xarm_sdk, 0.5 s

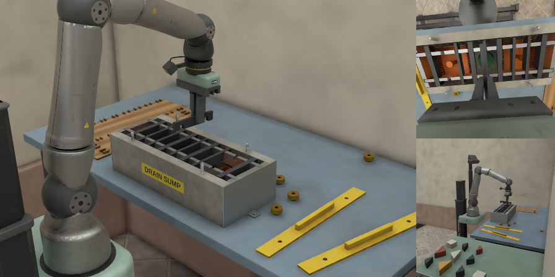R 447 41 176, -5 1 -100, 0 100 1, 8. Base. Camera -528 -1010 777, 63 65 -42, 72 -70 -2
arm.set_servo_cartesian([446.6, 41.1, 176.5, 179.6, -2.8, -179.8])
arm.set_gripper_position(59)
base.move(0.0, 0.0, 0.0)

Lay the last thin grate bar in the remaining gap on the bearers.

arm.set_servo_cartesian([433.2, -68.3, 171.8, 180.0, -4.1, -179.8])
arm.set_gripper_position(0)
base.move(0.0, 0.2, 0.0)
